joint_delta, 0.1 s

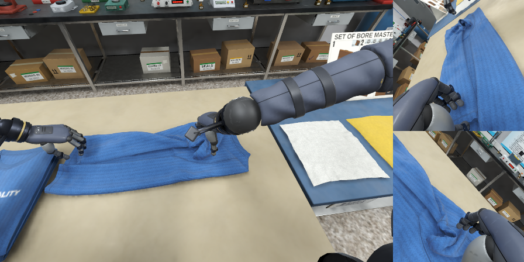R joints 115 36 -123 129 53 -56 89, 459 -82 112, 0 0 -100, 95 31 0, 76, tips 15 2 125, 21 90 126, 4 96 125, -12 96 122, -28 97 106. L joints 46 69 -48 89 109 -69 -62, 503 366 54, 1 -3 -100, -35 93 -3, 28, tips 15 -26 124, 21 -68 125, 4 -70 125, -12 -70 122, -28 -72 109. Torso joints 635. Base. Head -7 49. Camera 128 -9 544, 66 -8 -75, -12 -99 0

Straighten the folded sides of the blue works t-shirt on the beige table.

R493493503500491485522483t500512500i500491500m500488500r500488500l500492503 L498499500499500502498499t500501500i500499500m500501500r500500500l500500500 E500500
